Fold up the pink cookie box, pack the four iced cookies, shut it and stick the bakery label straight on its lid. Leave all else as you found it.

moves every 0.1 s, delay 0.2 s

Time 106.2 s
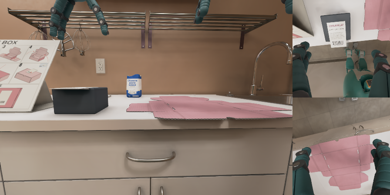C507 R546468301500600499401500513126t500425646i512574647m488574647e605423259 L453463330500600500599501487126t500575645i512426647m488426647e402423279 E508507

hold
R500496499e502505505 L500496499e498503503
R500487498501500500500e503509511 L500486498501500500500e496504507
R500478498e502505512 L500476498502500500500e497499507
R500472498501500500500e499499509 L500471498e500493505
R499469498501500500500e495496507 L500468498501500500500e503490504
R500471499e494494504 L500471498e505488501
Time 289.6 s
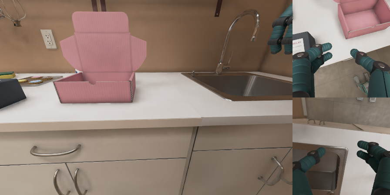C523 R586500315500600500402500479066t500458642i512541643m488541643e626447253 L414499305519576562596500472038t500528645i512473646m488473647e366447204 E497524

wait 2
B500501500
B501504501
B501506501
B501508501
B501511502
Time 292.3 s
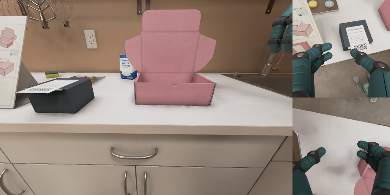C523 R586500315500600500402500479066t500458642i512541643m488541643e624447253 L414498305519576562596500472038t500528645i512473646m488473647e364447204 E497524

L500500500 B506541507
B506541507
B505541507
B505541507
B505541507
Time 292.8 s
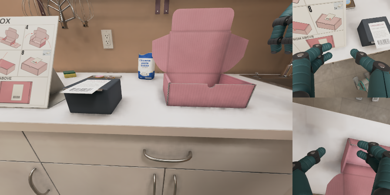C523 R586500315500600500402500479066t500458642i512541643m488541643e623447253 L414499305519576562596500471038t500528645i512473646m488473647e364447204 E497524

B506540507
B506539507
B505538507
B505538506
B505537506
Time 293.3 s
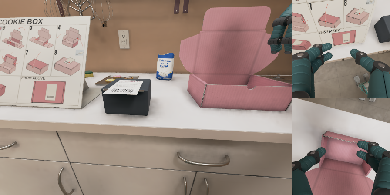C523 R586500315500600500402500479066t500458642i512541643m488541643e624447253 L414499305519576562596500471038t500528645i512473646m488473647e364447204 E497524

B505536506
B505535506
B505533506
B504531505
B504530505
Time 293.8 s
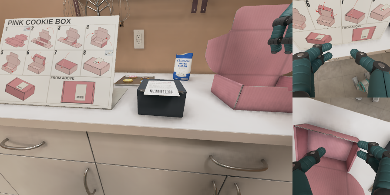C523 R586500315500600500402500479066t500458642i512541643m488541643e626447253 L414499305519576562596500471038t500528645i512473646m488473647e366447204 E497524

B504528505
B504526505
B503525504
B503523504
B503521504
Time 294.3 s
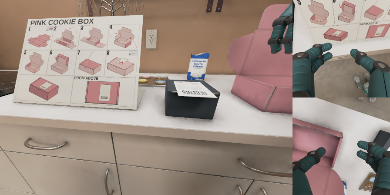C523 R586500315500600500402500479066t500458642i512541643m488541643e624447253 L414499305519576562596500471038t500528645i512473646m488473647e365447204 E497524

B503519503
B502517502
B502514502
B502512502
B501509502
